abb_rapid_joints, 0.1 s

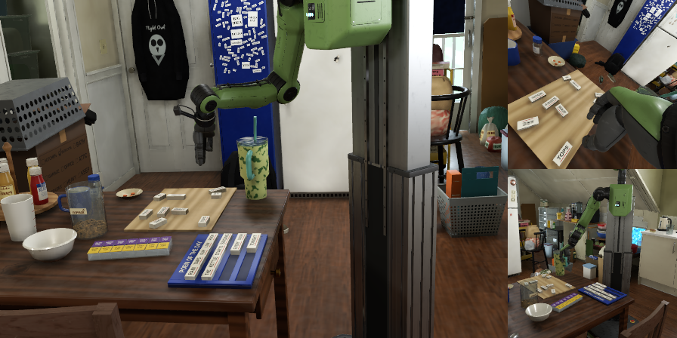R joints -11 29 109 -106 120, 323 -387 211, 15 8 -99, -40 -91 -13, 31, tips 15 24 125, 24 70 126, 7 70 126, -10 40 66. Torso joints 918. Base. Camera 923 1164 653, -43 -86 -28, -88 47 -7
MoveAbsJ [-11.5,28.8,109.4,-106.5,119.8], vmax, fine, tool0;
g_MoveTo 31.0;
Set_thumb [14.6,23.7,124.7];
Set_index [24.1,69.7,125.5];
Set_middle [6.7,69.7,125.6];
Set_ring [-9.9,40.5,65.9];
Set_torso [918.5];
Set_base [0.0,0.0,0.0];

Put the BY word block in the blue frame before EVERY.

MoveAbsJ [-13.5,31.3,102.7,-101.8,121.9], vmax, fine, tool0;
g_MoveTo 30.6;
Set_thumb [14.8,23.2,124.7];
Set_index [24.0,69.8,125.5];
Set_middle [6.7,69.0,125.0];
Set_ring [-9.9,40.5,65.2];
